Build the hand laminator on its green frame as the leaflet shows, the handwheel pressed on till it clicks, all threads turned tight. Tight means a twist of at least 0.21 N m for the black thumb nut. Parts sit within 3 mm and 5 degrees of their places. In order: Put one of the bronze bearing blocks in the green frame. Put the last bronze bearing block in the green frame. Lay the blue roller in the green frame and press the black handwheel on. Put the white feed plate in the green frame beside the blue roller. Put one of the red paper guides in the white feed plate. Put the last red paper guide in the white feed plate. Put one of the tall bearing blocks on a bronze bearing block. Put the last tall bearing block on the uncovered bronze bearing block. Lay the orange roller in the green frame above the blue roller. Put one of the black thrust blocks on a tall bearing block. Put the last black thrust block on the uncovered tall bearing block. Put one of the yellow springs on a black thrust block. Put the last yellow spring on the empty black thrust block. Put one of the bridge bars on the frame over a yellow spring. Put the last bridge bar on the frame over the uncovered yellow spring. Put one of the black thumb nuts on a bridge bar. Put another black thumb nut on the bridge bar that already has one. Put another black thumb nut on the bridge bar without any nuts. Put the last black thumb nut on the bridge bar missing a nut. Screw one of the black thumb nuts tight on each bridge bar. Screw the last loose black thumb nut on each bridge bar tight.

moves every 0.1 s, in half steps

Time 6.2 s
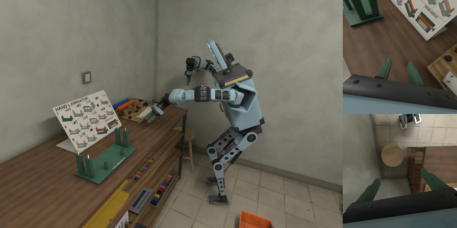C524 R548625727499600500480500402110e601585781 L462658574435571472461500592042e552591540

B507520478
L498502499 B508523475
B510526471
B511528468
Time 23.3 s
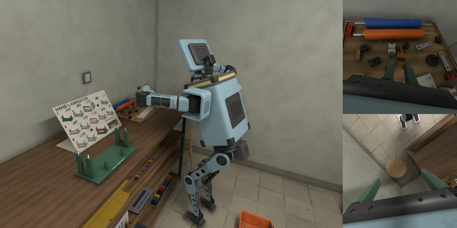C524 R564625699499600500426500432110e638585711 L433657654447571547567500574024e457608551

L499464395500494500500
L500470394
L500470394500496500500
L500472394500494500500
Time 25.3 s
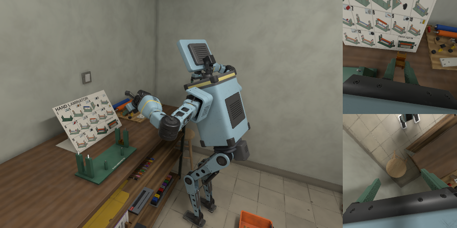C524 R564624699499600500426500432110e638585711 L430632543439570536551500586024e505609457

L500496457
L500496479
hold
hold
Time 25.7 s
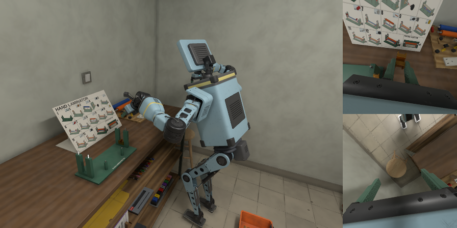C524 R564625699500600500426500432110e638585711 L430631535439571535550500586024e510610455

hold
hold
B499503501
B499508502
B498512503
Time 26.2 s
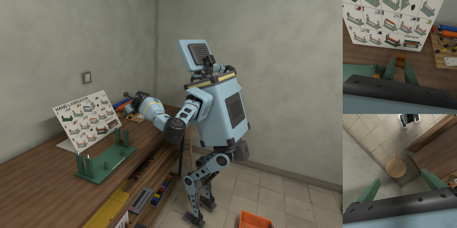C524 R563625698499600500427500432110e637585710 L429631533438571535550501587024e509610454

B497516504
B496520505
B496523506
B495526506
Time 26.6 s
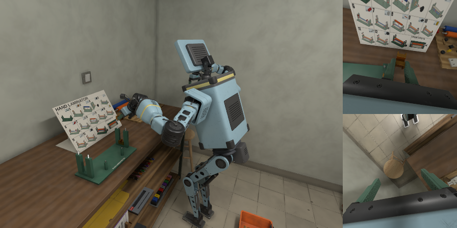C524 R557625690499600500428500431110e631585703 L426631524438571534549500587024e507610445

B495529507
B494532508
B494534508
B494536508
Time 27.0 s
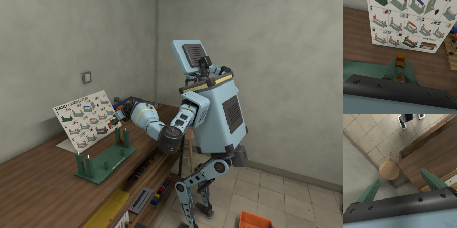C524 R548625677499600500429500429110e622585692 L421631508437571533547500588024e504610431

B493537509
B493538510
B493538510
B493538509
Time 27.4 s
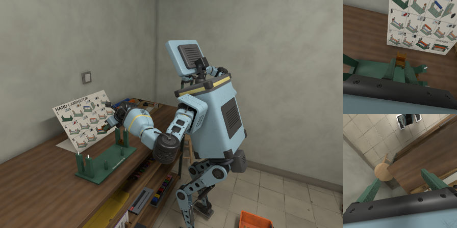C524 R538625661500600500431500427110e611585678 L415631488436571531544500590024e500610414

B493538509
B493538509
B493536509
B494534509
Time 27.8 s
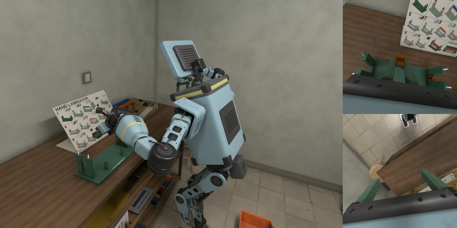C524 R528625645500600500433500426110e601585664 L410631468436571529542500591024e497610397

B494532508
B495530507
B495528507
B496525506
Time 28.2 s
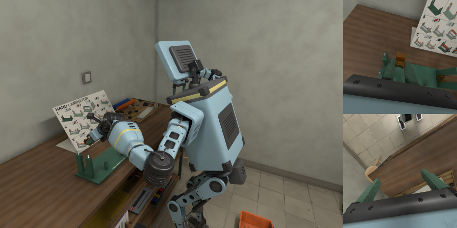C524 R520625631500600500435500424110e593585652 L406631452435571528540500592024e495610383

B496521505
B497517504
B497513504
B498509503
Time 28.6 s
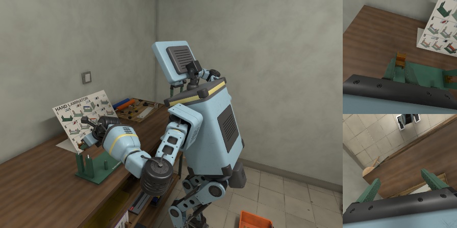C524 R516625623500600500436500423110e588585645 L404631443434571527538500592024e494610375

B499505501
hold
hold
hold
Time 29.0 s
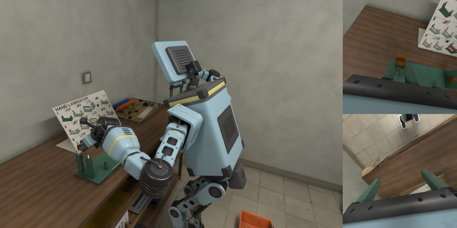C524 R515625622500600500436500423110e587585644 L404631442434571527538500592024e494610373

hold
hold
L497508501
L496520503
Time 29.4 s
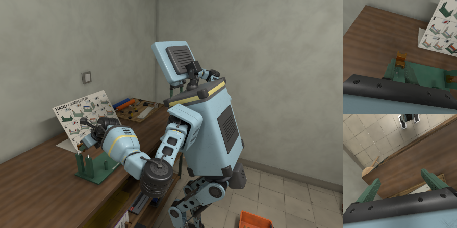C524 R515625622499600500436500423110e588585644 L404632442434571527538500592024e494610373

L497530501
L500534500
L500532500
L500522500500502500500
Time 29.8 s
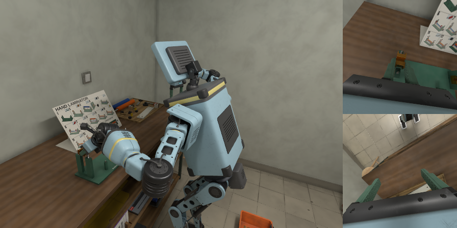C524 R515625622499600500436500423110e587585644 L403639442434571527538500592024e495609373

L500510500
hold
hold
L501502503
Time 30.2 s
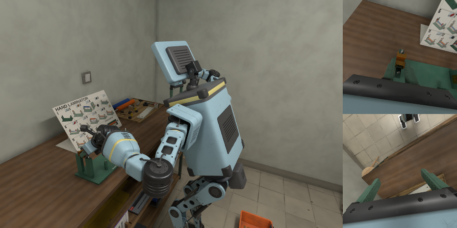C524 R515625622499600500436500423110e587585644 L403640442435571527539500592024e495609373

L501506503500498500500
L500508500
L500508500
hold
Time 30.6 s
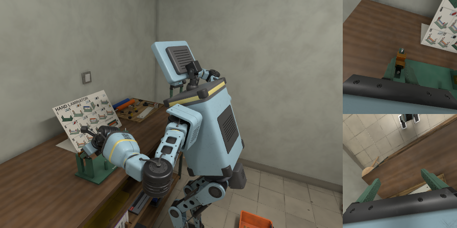C524 R515625622499600500436500423110e587585644 L403642442435571527538500592024e495609373

hold
hold
hold
L500512500
L500526500e499506502
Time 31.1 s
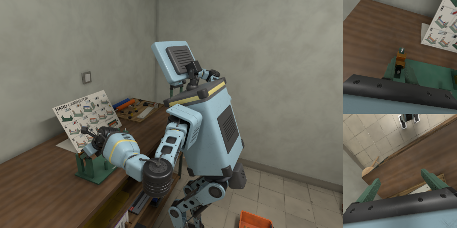C524 R515625622499600500436500423110e587585644 L403644442435571527538500592024e495609373

L501538498e502508501
L501544498e502504501
L503550499
L502550501
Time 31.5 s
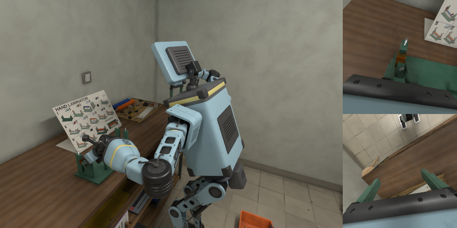C524 R515625622499600500436500423110e587586644 L404654442434571527538500592024e495610373

L500550500
L500548500e493506501
L502540501e496510500
L500530500
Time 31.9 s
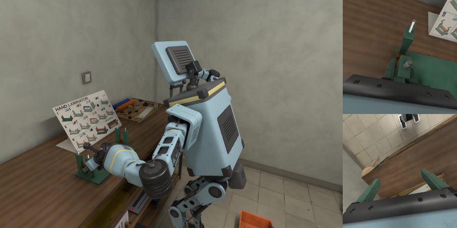C524 R515625622499600500436500423110e587585644 L404663442435571527538500592024e494611373

L501522498
L501514498
L500506500
hold
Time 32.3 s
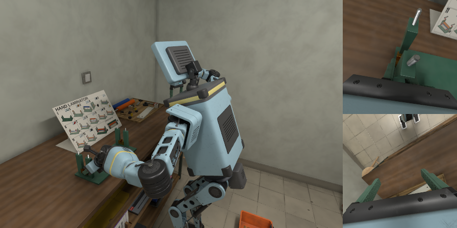C524 R515625622499600500436500423110e587585644 L403666442435571527538500592024e493611374

hold
L502500501500500500510
L502500501500500500507
hold
hold
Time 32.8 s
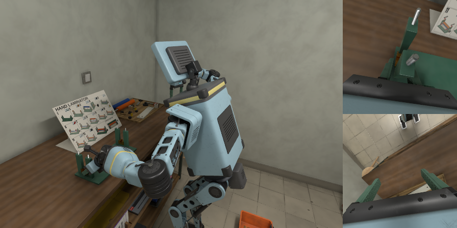C524 R515625622499600500436500423110e587585644 L404666442435571527538500592034e493611374

hold
hold
hold
hold
hold
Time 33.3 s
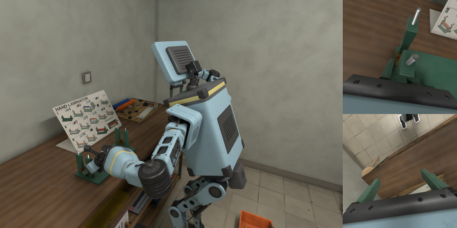C524 R515625622499600500436500423110e587585644 L404666442435571527538500592031e493611374

L500484500
L500466500
L500442500
L498420499e510496498
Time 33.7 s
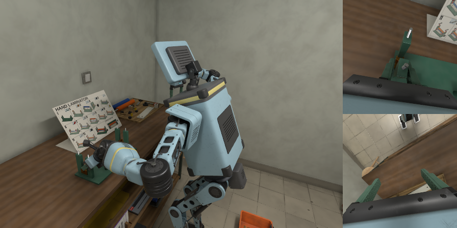C524 R515625622499600500436500423110e587585644 L404657442435571527538500592031e495609373

L500402500e506502501
Re498498499 L498392499499500497509e495502502
L490404493497492489500e466496509
L481428488493484478500
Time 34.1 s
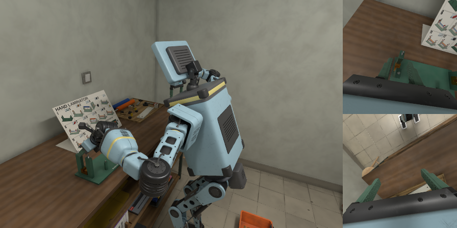C524 R515624622499600500436500423110e588585644 L402636441437575523535500594040e493609374

L470462480491474466500
L465492472489464453500
L463504471490460450500
L464508474494460447500
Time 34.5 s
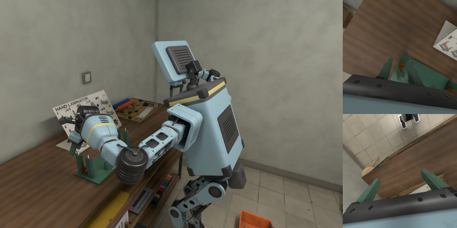C524 R515625622500600500436500423110e588585644 L395633436463593504510499600040e473604381

L466508475499462447500
L469506477499464450500
L474504481501468460500
L481502488504476471500
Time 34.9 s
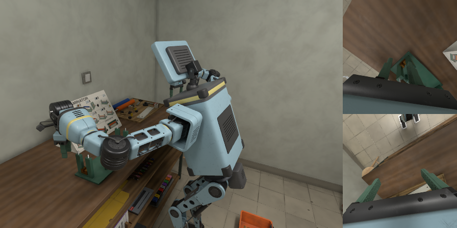C524 R515625622500600500436500423110e588585644 L389634432493600499487500599040e456601393

L490500493503488486500
L497500496500496496500
hold
hold
hold
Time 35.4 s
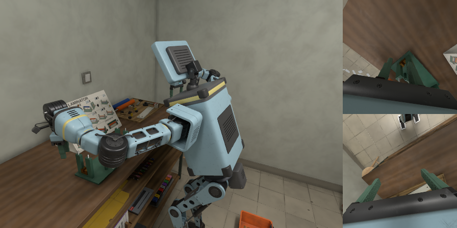C524 R515625622499600500436500423110e588585644 L388635431501600500481500598040e454600395

B501497494
B503491485
B506484473
B508479463
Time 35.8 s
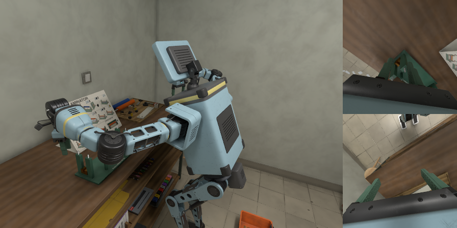C524 R521624627500600500433500426110e594585646 L386635441500600500485500599040e450601403

B509474455
B510470448
B511466442
B511464438
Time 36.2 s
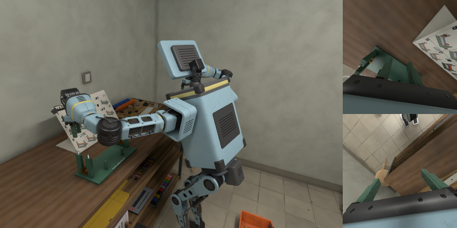C524 R540624642500600500424500435110e619585652 L382635475501600500498500600040e439600434

B511464437
B512465438
B511466442
B510469446
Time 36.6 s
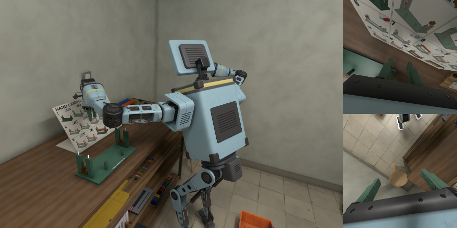C524 R574625660499600500412500452110e649585654 L385635530501600500519500598040e433600472

B509473452
B508478461
B506483471
B504489481
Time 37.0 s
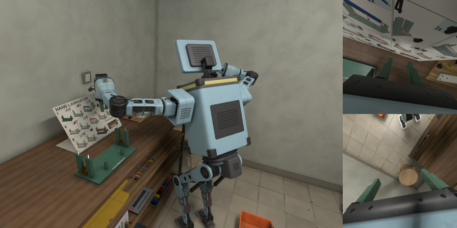C524 R596625668499600500407499463110e670585651 L392634561500600500531500595040e432600498

B502495491
B503497492
B508494482
B515488466
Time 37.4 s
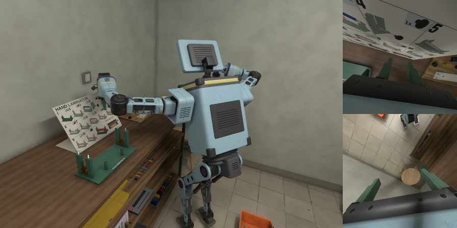C524 R601624668500600501406500467110e675585651 L393635570501600500534500594040e432601506

B521482452
B526478442
B529475434
B530473428
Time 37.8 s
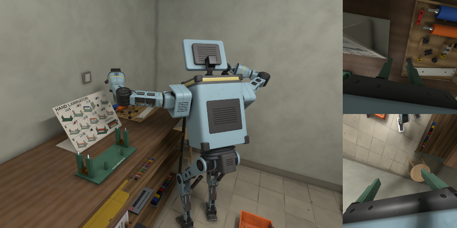C524 R625625676500600500401500483110e694585646 L404635614501600500549500587040e430600544

B531472426
B531472428
B529474432
B526477439
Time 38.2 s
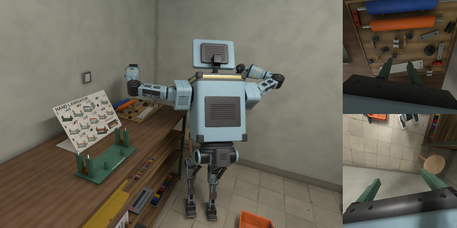C524 R657625680500600500400500505110e718585635 L428635667500600499567500574040e438600592

B522481449
B516486462
B510491476
B504497490
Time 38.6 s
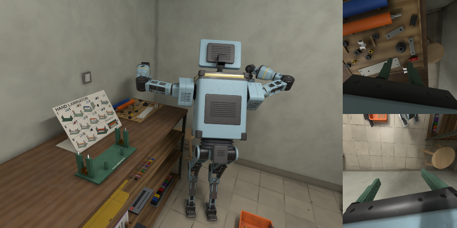C524 R675625679499600500401499517110e730585626 L446635693500600499576500565040e448600618

hold
hold
hold
hold
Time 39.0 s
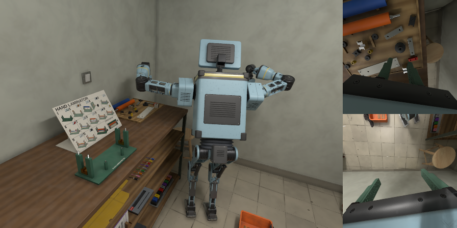C524 R675624678500600501401500517110e730585626 L445635693500600500576500565040e447600618

hold
hold
hold
hold
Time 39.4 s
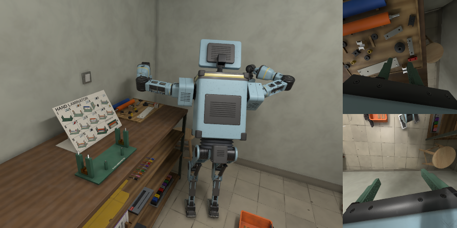C524 R675625678500600501401500517110e730585626 L446635693500600500576500565040e447600618

hold
L498516499
L496536498
L496560495500498500500
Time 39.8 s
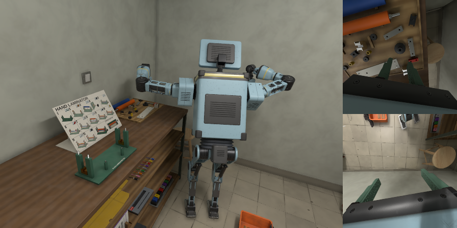C524 R675625678500600500401500517110e730585626 L445640693500600500576500565040e447601618

L496576495
L496584495
L496580495
L497562496500498500500
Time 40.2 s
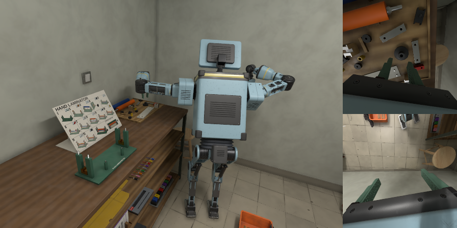C524 R675625678500600500401500517110e730585626 L445655692500600500575500566040e447604615

L496540498
L498518499502500501500
L500506500
L500500500
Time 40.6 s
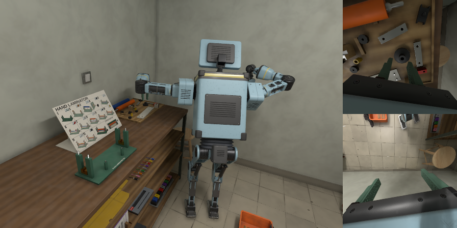C524 R675625678500600501401500517110e730585626 L444661692500600500575500566040e446605614

hold
L500502500500500500494
L504512505500502500500
L507526508500504500500
L504536509
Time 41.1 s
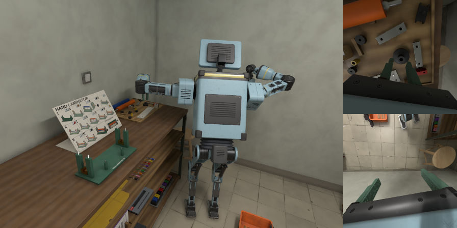C524 R675625678500600501401500517110e730585626 L445664693500600500576500565034e447606615

L502538505500502500500
L501532503
L500524500
L500512500
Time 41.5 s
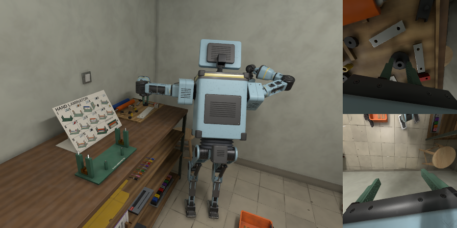C524 R675625678500600500401500517110e730585626 L445670694500600500576500565034e447607616

hold
hold
L500500500500500500466
hold
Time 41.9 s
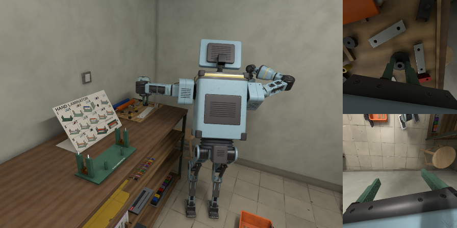C524 R675625678500600501401500517110e730585626 L445671693500600500576500565028e447607616

hold
hold
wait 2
R483500502493508501462 L500482500
R464502504485516503500 L503464499
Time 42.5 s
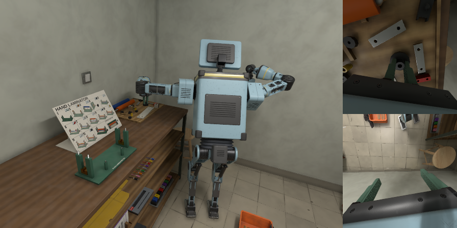C524 R674625678500600499402500519100e729584628 L445670693500600500576500565021e447607616

R450502505479522505500 L517446502501500498500
R441502505476526507500 L539436503500502496500
R437502507475528509500 L570438505500504491500
R437502507477528510500e465482545 L594448507501504489500
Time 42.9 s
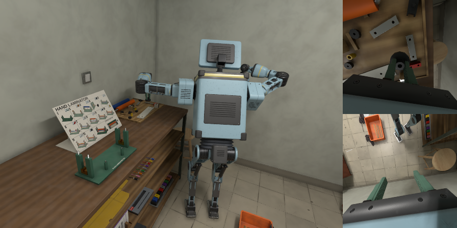C524 R662625680493598482407500537072e723580639 L454657694503600501577497564021e447605616

R435502507477528510500e468484540 L605456506502504488500e501488512
R435500507477528513500e469492538 L605460506502504488500
R434500508476528515500e472500535 L605462506501506485500
R434500508478528516500e477506531 L607464507501506485500
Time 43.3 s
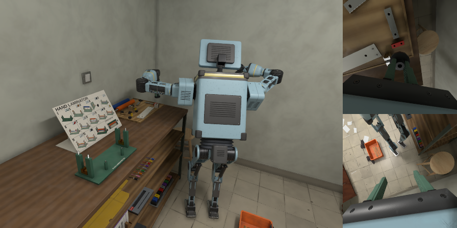C524 R648625682479592468417500556072e716578647 L476648695512599502579489561021e448603619

R434502510480528517500e479506527 L607464507500504487500
R435500511482528517500 L607464507502504488500
R435500511481528519500 L607466507503504486500
R434500510481528519500 L608468505501504485500
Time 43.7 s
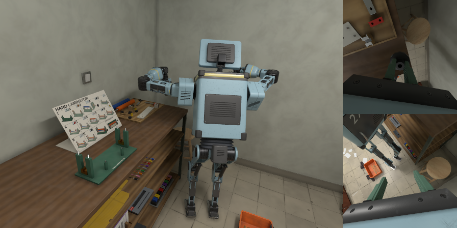C524 R634625684460583461430500572072e712580653 L499641696522598503579481558021e450602627

R433500512483528520500 L610468506501506485500
R433500515484528521500e491514513 L609470508500506487500e523490551
R433500515486528522500e492514511 L608472505500504487500e528488553
R433498515488528523500e494518511 L610472506503504486500e529490552
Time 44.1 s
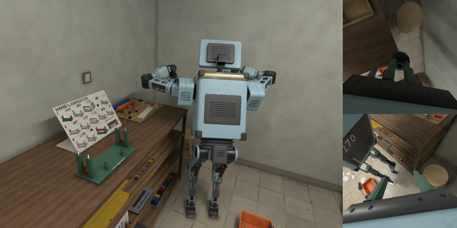C524 R619625687440571462447500585072e709583657 L523634696532595502579473555021e456600638

R435498515487528525500e497522510 L610474506503504486500e535490554
R435500515487528525500 L610480506500504487500e540488557
R435500515490530524500 L610482506500506487500
R435500515491530525500 L608482505501506485500
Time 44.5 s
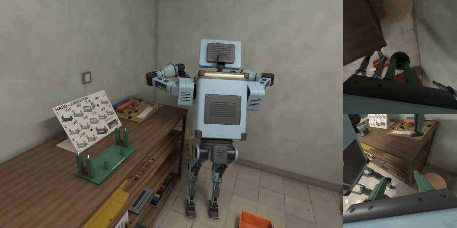C524 R606625690424558470463501593072e708588659 L544630697540592501578466553021e464598651

R436498518493528526500 L601482506500504487500
R436498518495528527500 L589486507499502488500e543492543
R436498518497528528500 L566488503500502491500
R439498517498528526500 L542492502501502494500
